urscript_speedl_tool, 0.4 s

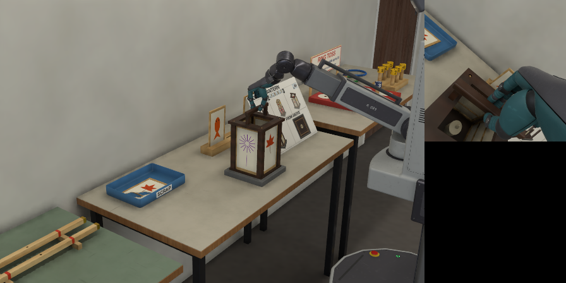R 177 743 2143, 0 100 1, -81 0 59, 15, tips 15 32 122, 23 62 123, 7 62 123, -8 29 65, -17 31 57. Base. Camera 1820, 0 38 92, 100 0 0

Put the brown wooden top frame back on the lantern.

speedl(in_tool([-0.013, -0.016, -0.130, 0.00, 0.00, 0.00]), a=5)
rq_move(168)
set_thumb([0.000, -0.025, 0.000])
set_index([0.000, 0.029, 0.001])
set_middle([0.000, 0.027, 0.001])
set_ring([0.000, 0.001, 0.013])
set_little([-0.001, -0.002, 0.009])
set_base([0.000, 0.000, 0.000])
